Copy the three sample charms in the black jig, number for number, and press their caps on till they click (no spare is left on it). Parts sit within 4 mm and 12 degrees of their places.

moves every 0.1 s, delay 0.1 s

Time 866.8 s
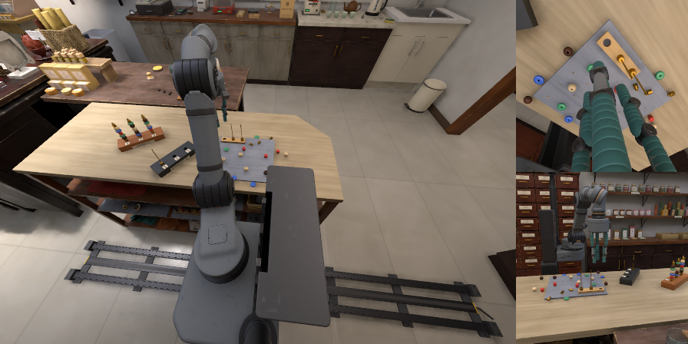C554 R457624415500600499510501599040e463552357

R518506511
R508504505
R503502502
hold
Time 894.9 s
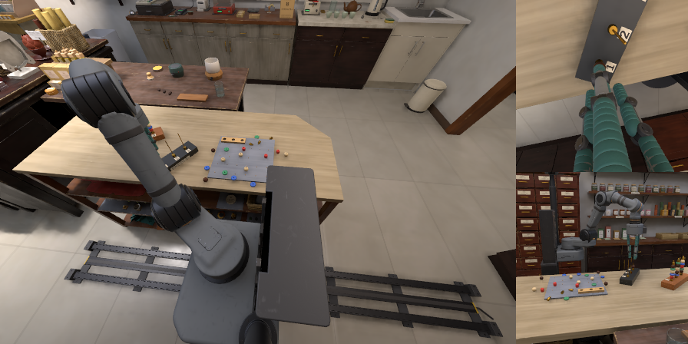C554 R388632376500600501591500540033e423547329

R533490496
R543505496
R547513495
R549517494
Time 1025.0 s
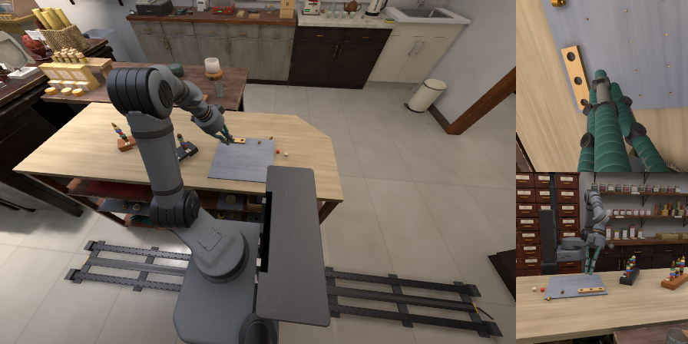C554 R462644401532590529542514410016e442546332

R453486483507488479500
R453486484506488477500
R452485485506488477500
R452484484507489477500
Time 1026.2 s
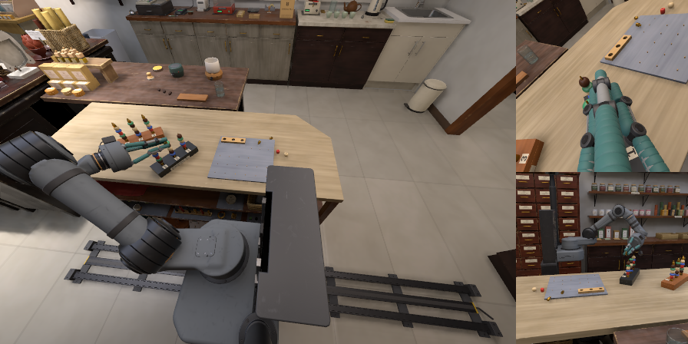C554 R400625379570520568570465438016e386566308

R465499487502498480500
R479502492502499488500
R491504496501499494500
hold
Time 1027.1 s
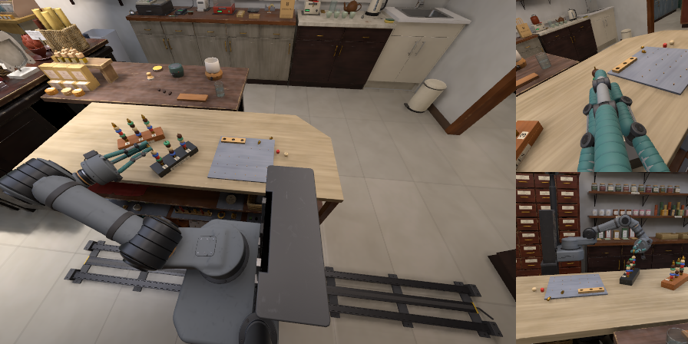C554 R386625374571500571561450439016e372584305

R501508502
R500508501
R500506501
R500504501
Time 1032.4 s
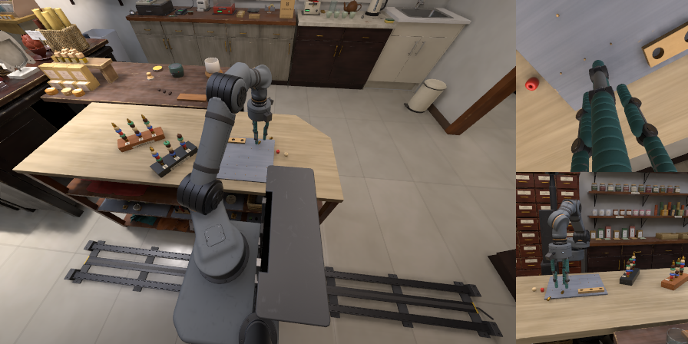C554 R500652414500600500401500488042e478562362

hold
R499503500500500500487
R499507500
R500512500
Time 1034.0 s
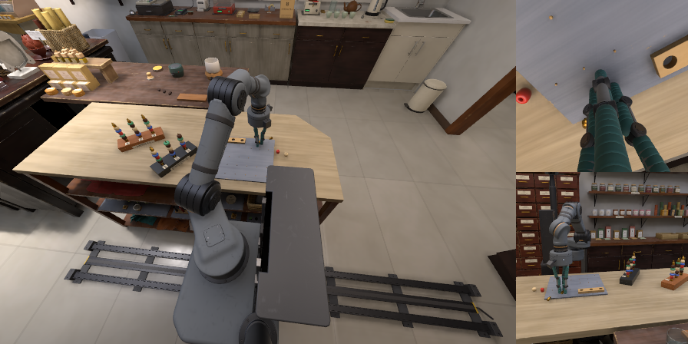C554 R500660414500600500401500488016e478565363

R500499500
R500495500
R499490500500501501500
R491483498501503504500
R482478495501507508500
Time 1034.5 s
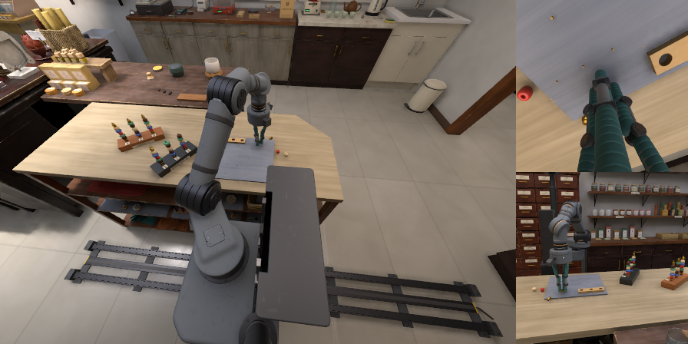C554 R499657414499600500401499489016e478564363

R469480491501513514500
R458483489502517519500
R451486488501519522500
R449486487500520524500
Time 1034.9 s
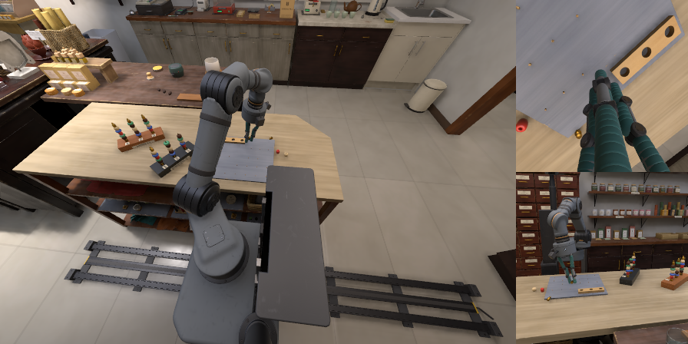C554 R484648410477597506403477509016e476559356

R449486487499519525500
R450486486497518525500
R450486486495517525500
R449486487494517526500
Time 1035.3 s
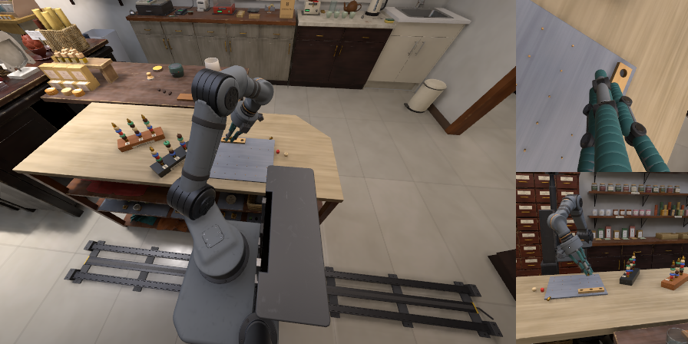C554 R462642404447584515424446536016e474555349

R449486487493515526500
R449486486491514526500
R450486486490513527500
R450485487489511527500
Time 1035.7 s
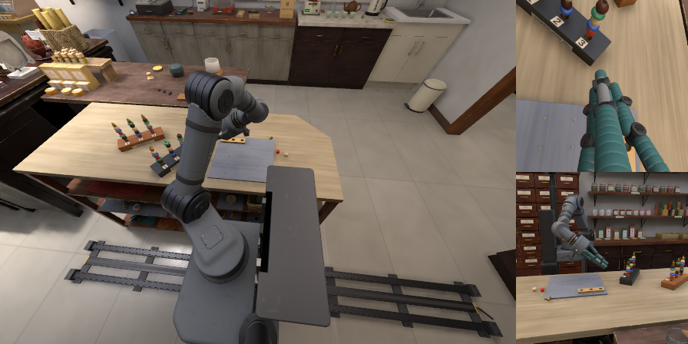C554 R439636399423560522460428558016e472554344

R451485487489509527500
R451485486488508527500
R450485486487506528500
R452486486487504527500
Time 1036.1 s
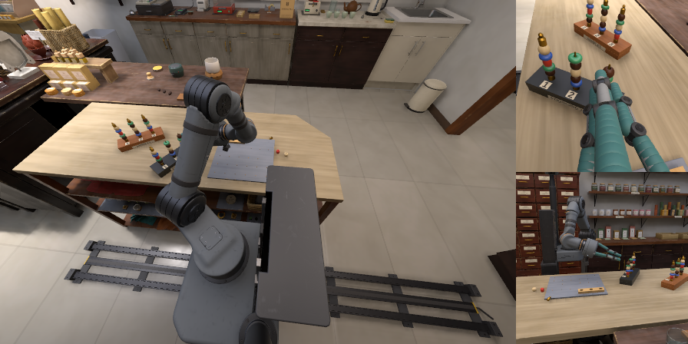C554 R418629393408529527500432573016e470557345

R458489488488503524500
R466493490491502520500
R479498493494501512500
R491501497497501506500
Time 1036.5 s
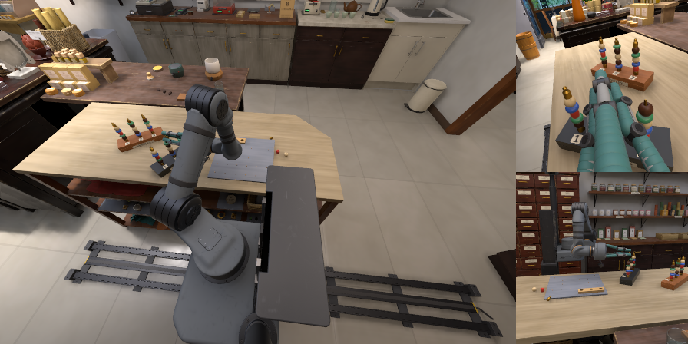C554 R401625388404502529524448582016e466565352

R497501498
hold
hold
hold
R500503501
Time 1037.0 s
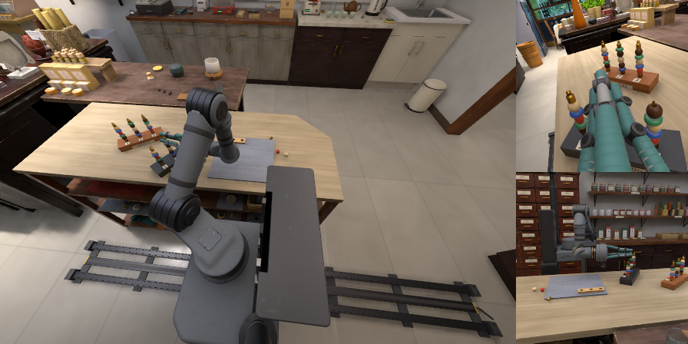C554 R400625388404500529526450583016e465568354

R498505501
R498507501
R498508500
R499506500
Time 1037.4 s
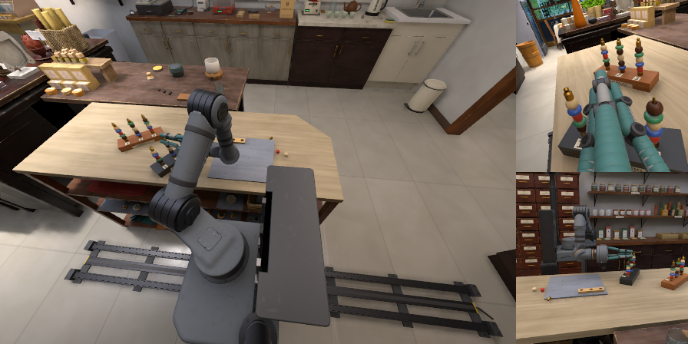C554 R399628388404500529526450583016e465569355

R500503500
R500502500
hold
hold
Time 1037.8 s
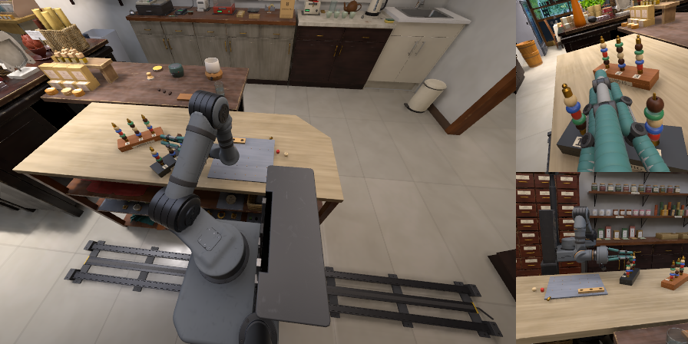C554 R399629388404500529526450583016e465571356

hold
R500502500
R501505500
R500507500
R500509500
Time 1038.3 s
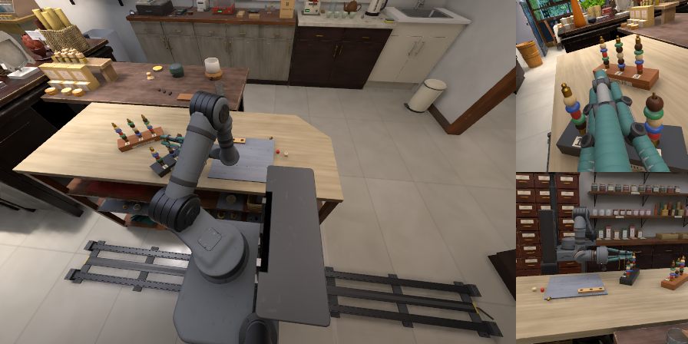C554 R399629389404499530526450583016e465572357

hold
hold
hold
R498503500
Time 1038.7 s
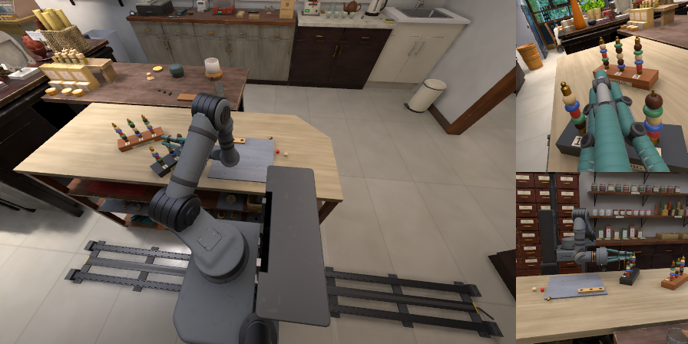C554 R399630389405498530527450582016e465573358

R498500500499499497511
R499499500
hold
hold
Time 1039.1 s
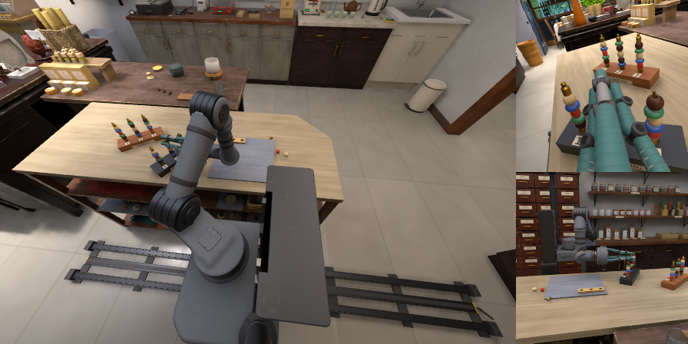C554 R399630388404500529525450583021e465571357

R501500500
R505498498
R511494497
R519486496501500499500
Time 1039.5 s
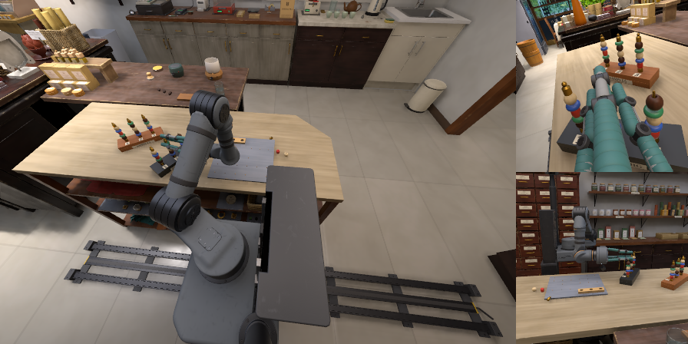C554 R400629388404501529525450583027e466571356

R526481496502499497515
R534485501504497492500
R540494508506496486500
R544505514508494480500
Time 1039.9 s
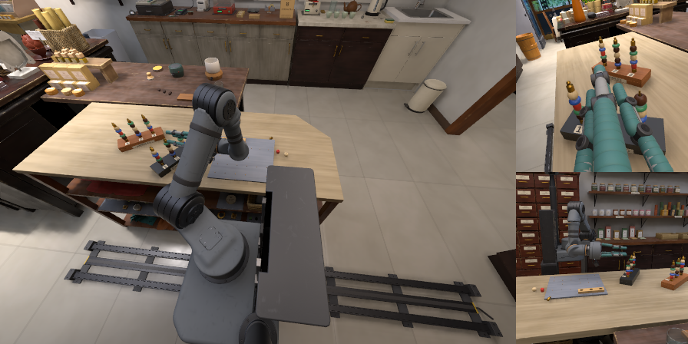C554 R411623387404506528521446582033e472563350

R547512518509493476500
R549515519510494475500
R550516519510494475500
R549515519509492476500
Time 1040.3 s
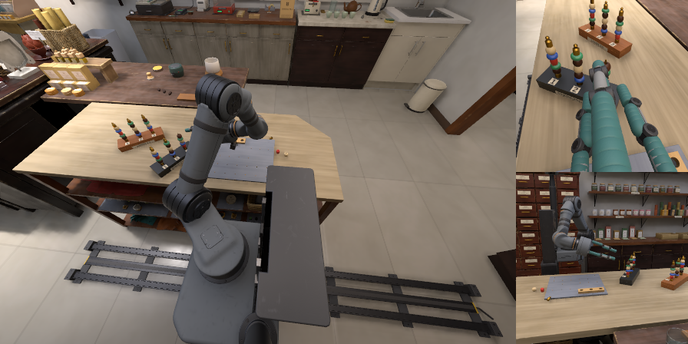C554 R431627394409535521492434574042e477556346

R549515519508490476500
R549516519507488476500
R549515519506487477500
R549515519506486477500
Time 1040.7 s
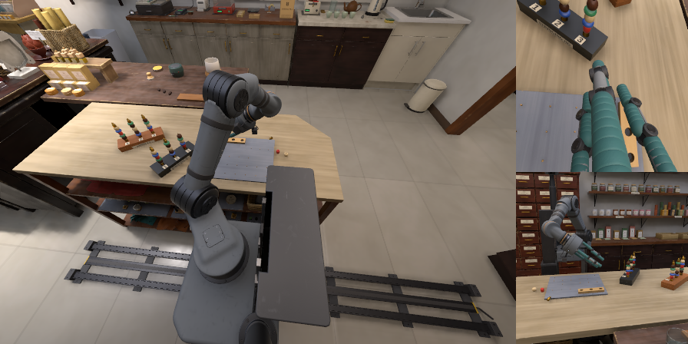C554 R454633402424564514456435562042e481556350

R550515519506486477500
R549515518505485477500
R549515518504484478500
R550515519501483479500
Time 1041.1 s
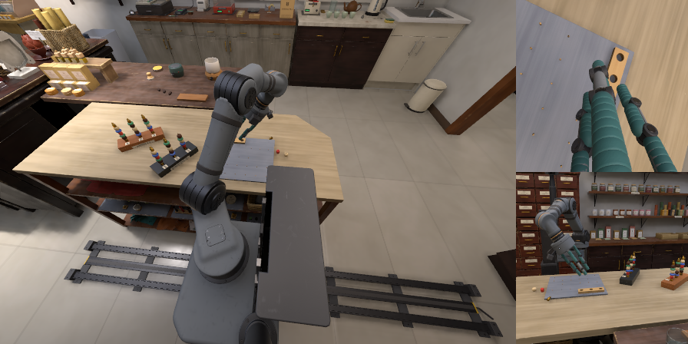C554 R476640410448585505424451544042e485560357

R550515518499482479500
R550515518499482479500
R548514518499482480500
R544514516498483481500
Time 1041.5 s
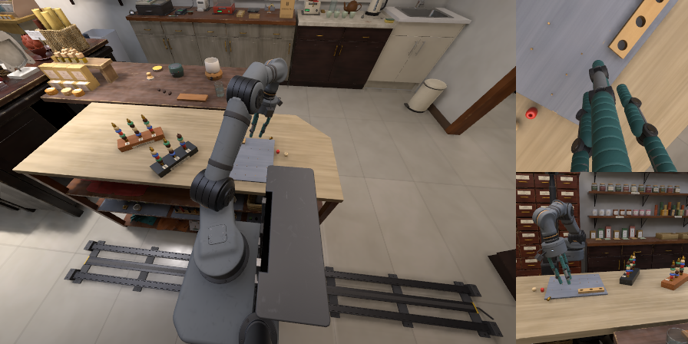C554 R498646418477597495404479520042e490568368

R537514514498485484500
R524512510499490489500
R512509504500495495500
R504505501500498498500
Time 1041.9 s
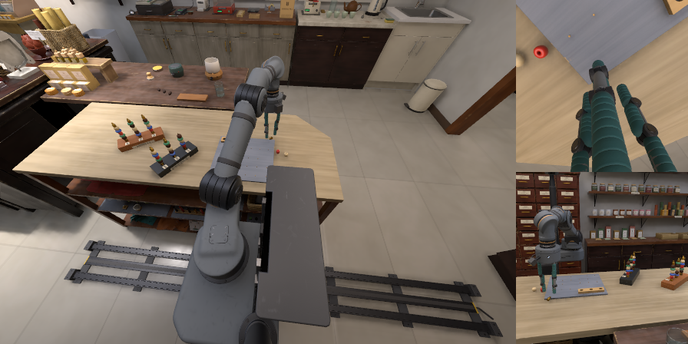C554 R515651423502599490400502500042e493576376

hold
hold
hold
R499501500500502499500
